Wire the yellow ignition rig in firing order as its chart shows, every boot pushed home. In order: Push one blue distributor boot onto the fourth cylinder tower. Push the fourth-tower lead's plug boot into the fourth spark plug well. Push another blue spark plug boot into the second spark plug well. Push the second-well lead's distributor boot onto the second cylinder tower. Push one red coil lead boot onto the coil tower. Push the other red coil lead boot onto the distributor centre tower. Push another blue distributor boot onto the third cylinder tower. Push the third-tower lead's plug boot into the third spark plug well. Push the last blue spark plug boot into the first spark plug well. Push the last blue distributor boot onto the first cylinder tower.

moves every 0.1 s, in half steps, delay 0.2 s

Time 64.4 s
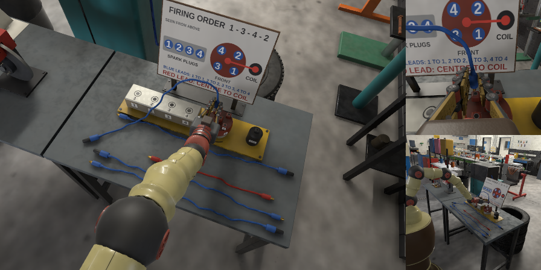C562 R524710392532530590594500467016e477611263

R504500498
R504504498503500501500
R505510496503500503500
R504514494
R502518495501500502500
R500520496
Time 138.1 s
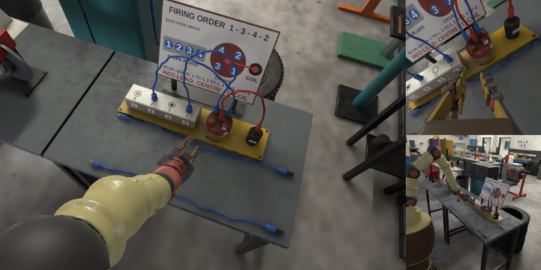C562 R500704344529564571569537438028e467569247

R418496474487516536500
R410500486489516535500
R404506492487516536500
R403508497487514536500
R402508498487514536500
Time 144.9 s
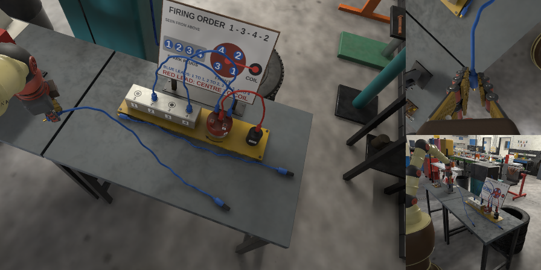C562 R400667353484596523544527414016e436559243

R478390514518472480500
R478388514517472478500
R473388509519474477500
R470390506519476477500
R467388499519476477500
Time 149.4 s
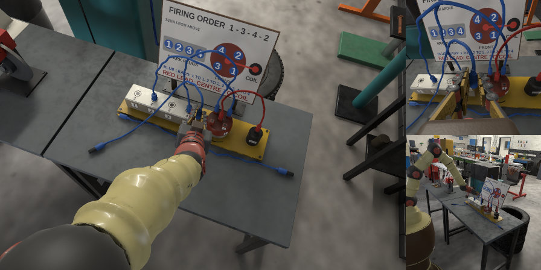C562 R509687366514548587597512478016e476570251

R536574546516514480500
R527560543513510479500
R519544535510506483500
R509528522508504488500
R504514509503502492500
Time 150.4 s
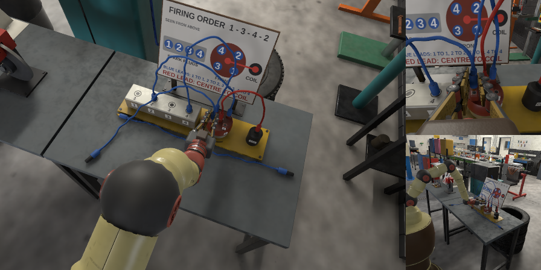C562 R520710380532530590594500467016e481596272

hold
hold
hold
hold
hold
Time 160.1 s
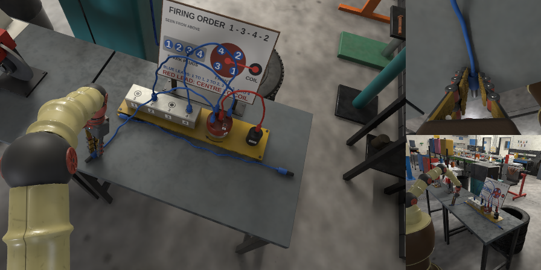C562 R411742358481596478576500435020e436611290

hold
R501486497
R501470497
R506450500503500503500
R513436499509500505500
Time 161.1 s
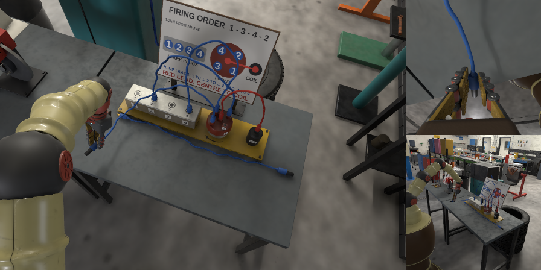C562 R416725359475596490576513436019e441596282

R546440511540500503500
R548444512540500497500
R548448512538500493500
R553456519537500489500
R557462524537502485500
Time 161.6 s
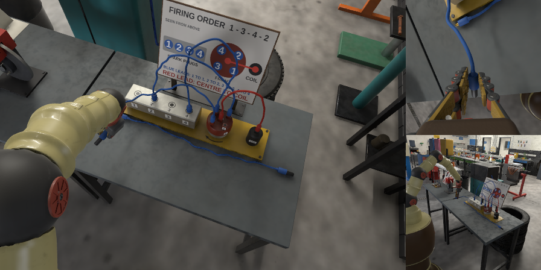C562 R428711362472593523576537446019e448579267

R561472527535502479500
R564476530533504475500
R563478532530504473500
R565480531527504471500
R565480531526504470500
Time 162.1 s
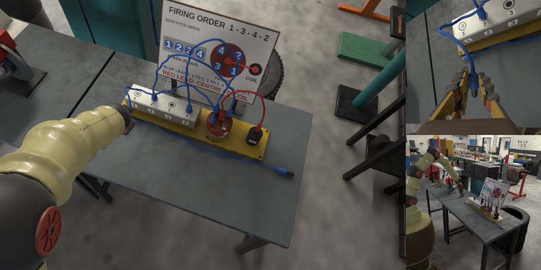C562 R443704370487585552581539457019e451572258

R564480530526506468500
R563482532525506466500
R564490534525506466500
R564498539526504468500
R562506539526502470500
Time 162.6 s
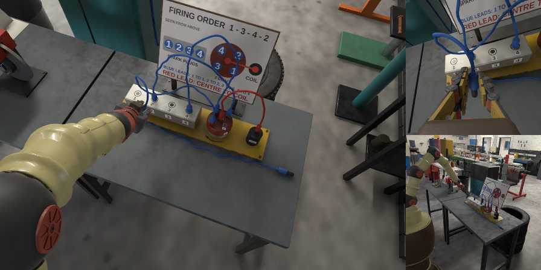C562 R460699379512571569589524461019e451572258

R558514545528502469500
R552524552528500469500
R542532554530498473500
R533536553529496475500
R522538543525496481500
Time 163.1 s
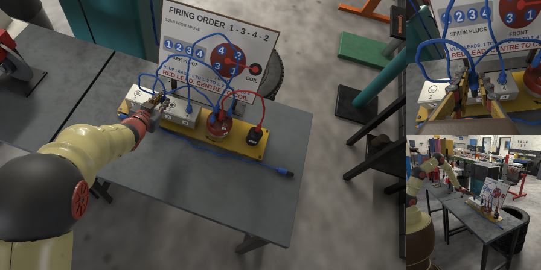C562 R475703392529547583593507463019e453584269

R514534533520496485500
R505526517513496490500
R501516508509498496500
hold
R499502498
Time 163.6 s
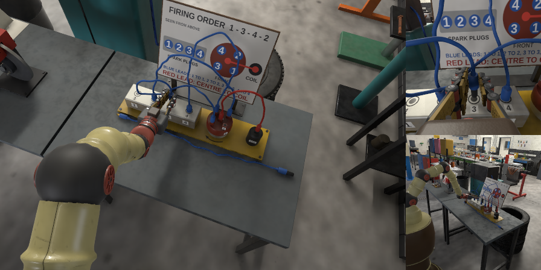C562 R480712401532528591594499467019e455602281

hold
hold
hold
hold
hold
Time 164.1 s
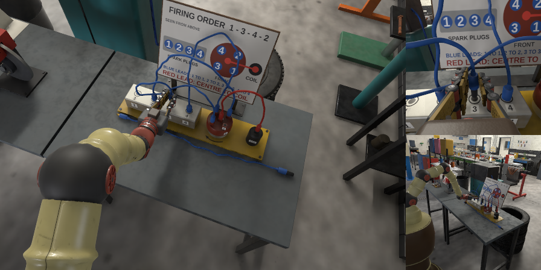C562 R479713401532527591594500467019e455605282

hold
hold
hold
R501498497
R501502497498500501500
R501510497
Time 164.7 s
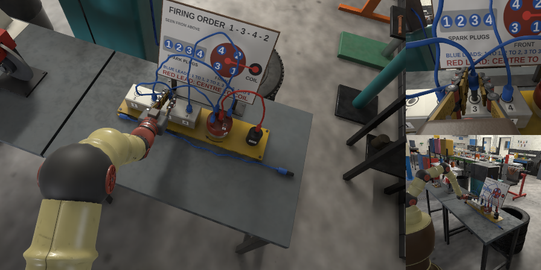C562 R479713401532527591594500467019e455605282

R501514497
R500520496
R500520496
R501520497498500501500
R500520496
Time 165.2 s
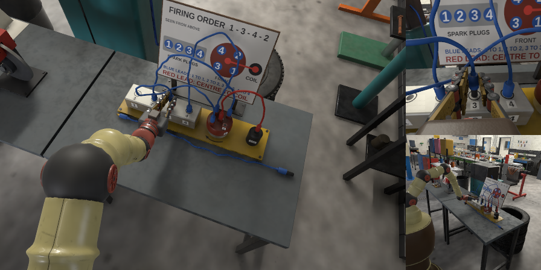C562 R479717401532528591594500467019e455608284

R500526494
R499528492496500502500
R499532492
R499538492493500503500
R498534490
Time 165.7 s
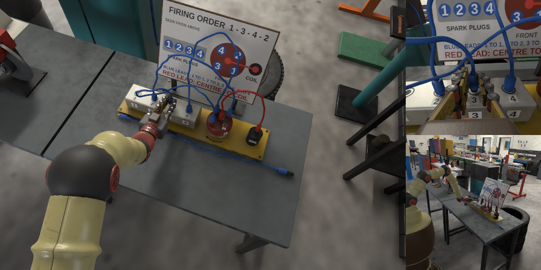C562 R479720401532527591594500467019e455611285

R498526490
hold
hold
hold
hold
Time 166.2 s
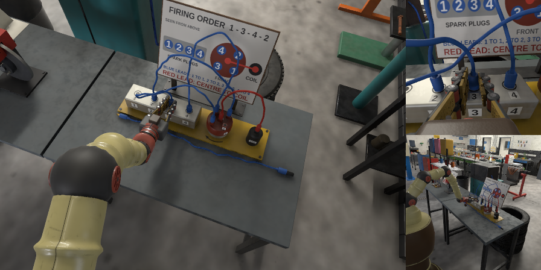C562 R479723401532527591594500466019e455613286

R500510494494500502500
R499496498498500501500
R499492498
hold
hold
R499492498500498500513
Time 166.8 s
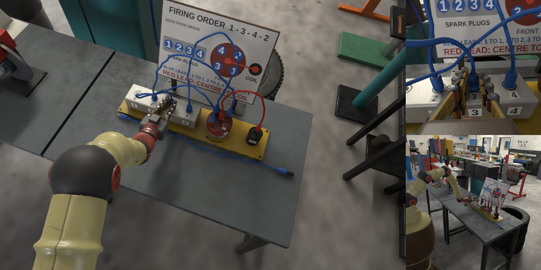C562 R479723401532528590594500466019e455612286

hold
hold
hold
hold
hold
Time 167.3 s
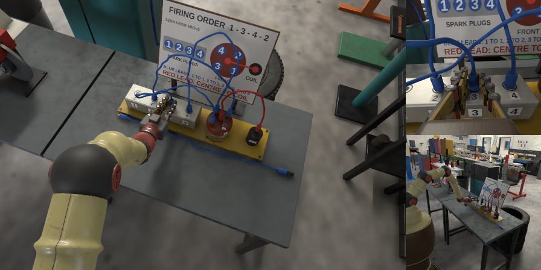C562 R479722401532528591594500467027e455611285

hold
hold
hold
R499492487
R495488476
R495480461497500497500
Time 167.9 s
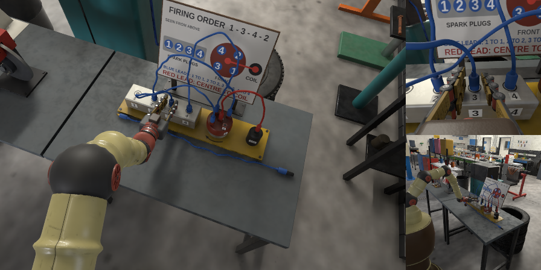C562 R479722401532528591594500467032e455611285

R496476450491500495500
R504468442485498489500
R513464436479496485500
R523460436472494484500
R530460438468494481500
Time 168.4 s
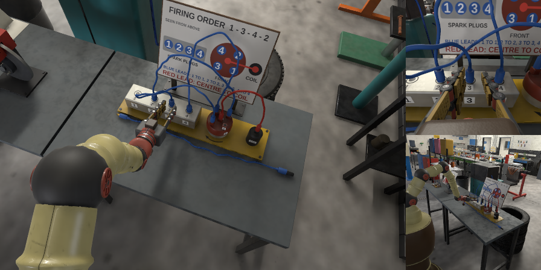C562 R479716388532535588595490469032e455598278

R534458436467492479500
R536460435466490480500
R540458436466488481500
R546464438464486482500
R558472441465486484500
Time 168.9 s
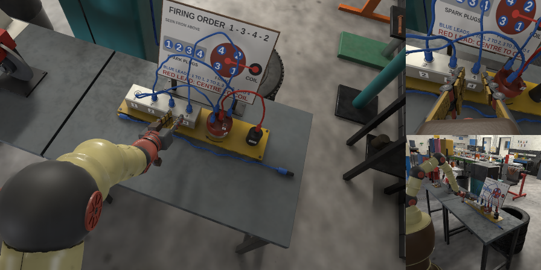C562 R487706372533553578593466484032e459580263

R571482447466486486500
R584494452465484489500
R596500456465482489500
R603504457466480490500
R607506456469478493500
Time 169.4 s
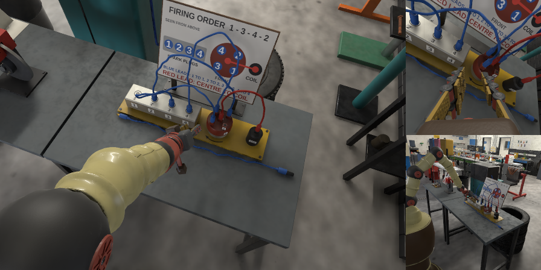C562 R506703360530571564588454510032e468570253

R609508455470476495500
R611508454471474497500
R609510455471474497500
R606512454472474494500
R601514460471474493500
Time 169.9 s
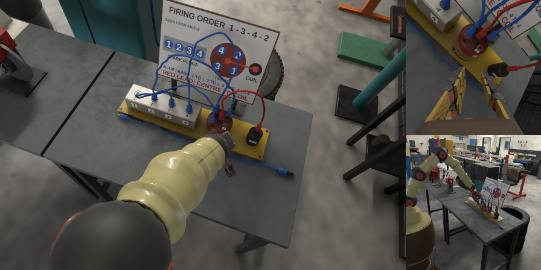C562 R531705351522584550581456538032e481571251

R596514471471474493500
R591518484471474493500
R586524494472474490500
R582530500471476488500
R580530506470476486500
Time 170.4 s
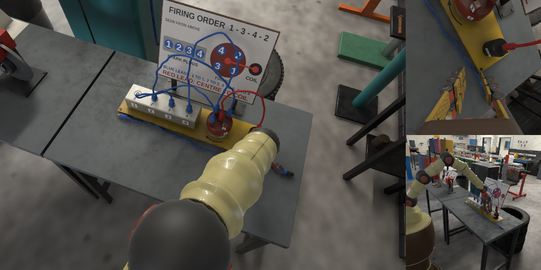C562 R556710344516594531566466567032e496578254

R577530507470478486500
R572532507470478484500
R562538503470480484500
R552542500468482485500
R536544498471484488500
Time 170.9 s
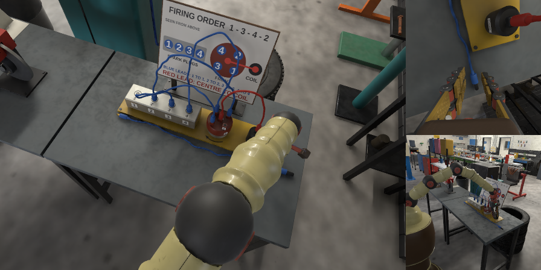C562 R577719346521597509547482587032e507596264

R523542497476486490500
R511532495482490492500
R503520497489492494500
R499506498494496496500
hold
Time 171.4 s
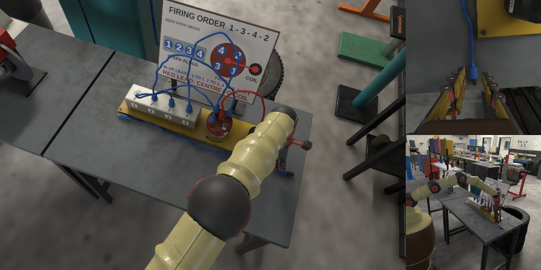C562 R585730345528595490535499594032e511614273

hold
hold
R497498499
hold
R496498500
hold
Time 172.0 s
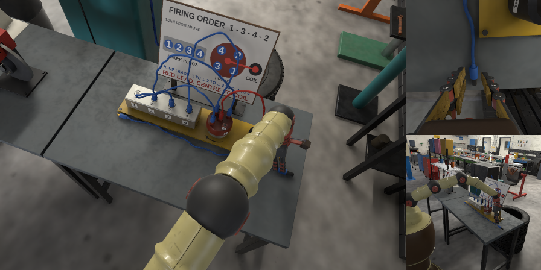C562 R585731345529595489533500594032e511616275

R496498500
hold
hold
hold
R500504496502500499500
R504514494
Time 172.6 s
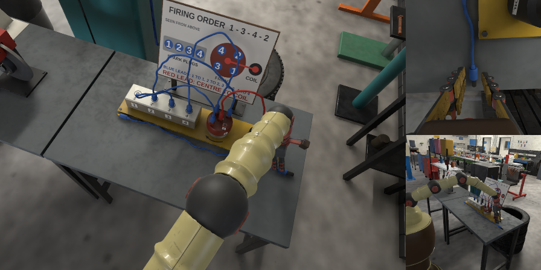C562 R585731345529595489533500594032e510617275

R508526492503502501500
R510534494
R510536494
R508530494
R505518496
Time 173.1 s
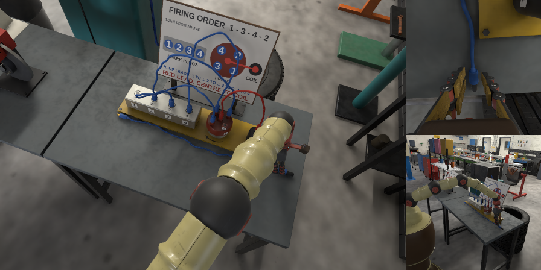C562 R587738344529595490534499594032e512620275

R502508495
hold
hold
R497498499
hold
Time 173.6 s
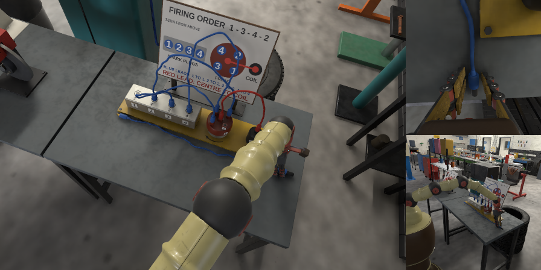C562 R588742344529595490534499594032e514624275

hold
hold
R497496499503500501468
hold
R498496496500500500500
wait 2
R497496499
